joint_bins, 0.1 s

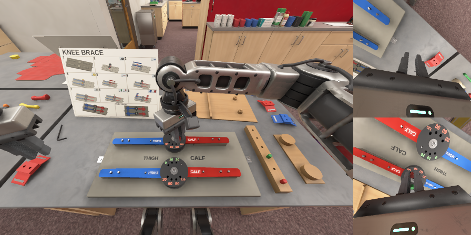R joints 86 14 -86 105 -87 99 -127, 335 -8 100, -11 -9 -99, -62 78 0, 10. L joints 113 98 -98 137 -81 102 -116, 259 351 150, 0 0 -100, -39 92 0, 18. Torso joints 334. Base. Head 0 47. Camera 120 0 427, 68 0 -73, 0 -100 0

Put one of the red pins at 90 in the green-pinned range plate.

128 127 127 126 127 128 127 1 128 128 128 128 128 128 128 43 128 128 128 128 128 128
